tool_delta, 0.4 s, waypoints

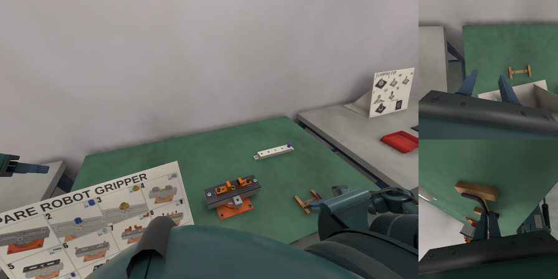R 403 548 219, -70 68 21, 27 52 -81, 5. L -488 321 225, 1 87 49, 100 -1 0, 48. Base. Head -17 43. Camera 1425, 0 68 73, 100 0 0

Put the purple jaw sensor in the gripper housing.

R500500498499500501515 B500500500
